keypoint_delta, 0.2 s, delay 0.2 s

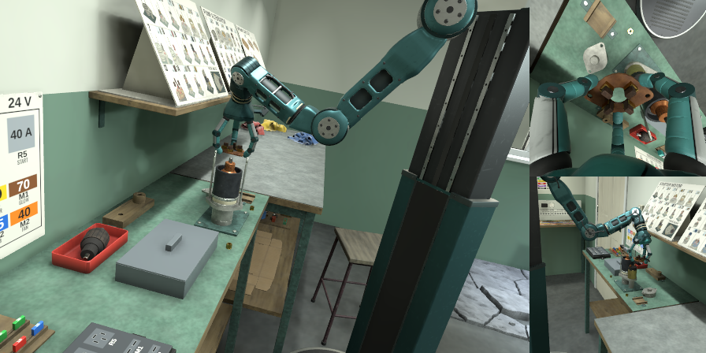R -49 266 1039, 0 100 0, 9 0 -100, 70, tips 0 -41 152, 38 22 152, -40 23 152. Base. Camera 462, 6 31 95, 98 -18 0

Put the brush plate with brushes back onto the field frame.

R489465460483500480516499517t500516496i477491493m525486492 B500500500
